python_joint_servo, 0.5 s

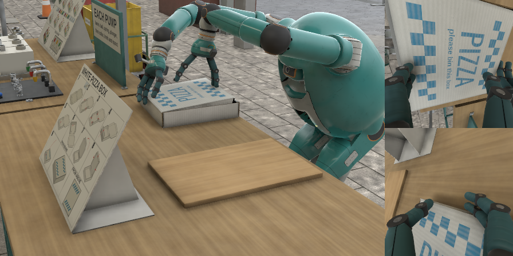R joints 133 47 -98 70 -68 37 -51, 731 20 77, 44 52 -73, 25 -85 -46, 60, tips 0 -39 145, 12 38 146, -12 38 147. L joints 134 44 -75 93 -88 92 78, 543 -5 105, 24 -1 -97, 97 -2 24, 126, tips 0 75 145, 12 -75 146, -12 -74 147. Torso joints 303. Base. Camera 1270 1653 647, -37 -85 -37, -92 39 0
right.servo_j([2.326, 0.821, -1.713, 1.220, -1.186, 0.650, -0.884])
right.gripper.move(0.060)
right.move_thumb(0.000, -0.039, 0.145)
right.move_index(0.012, 0.038, 0.146)
right.move_middle(-0.012, 0.038, 0.147)
left.servo_j([2.333, 0.767, -1.304, 1.632, -1.532, 1.613, 1.366])
left.gripper.move(0.126)
left.move_thumb(0.000, 0.075, 0.145)
left.move_index(0.012, -0.075, 0.146)
left.move_middle(-0.012, -0.074, 0.147)
torso.move(0.303)
base.move(0.000, 0.000, 0.000)

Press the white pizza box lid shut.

right.servo_j([2.325, 0.821, -1.713, 1.220, -1.186, 0.647, -0.881])
right.gripper.move(0.059)
right.move_index(0.012, 0.037, 0.147)
right.move_middle(-0.012, 0.037, 0.146)
left.servo_j([2.310, 0.768, -1.323, 1.657, -1.557, 1.582, 1.384])
left.move_index(0.012, -0.072, 0.147)
left.move_middle(-0.012, -0.073, 0.147)
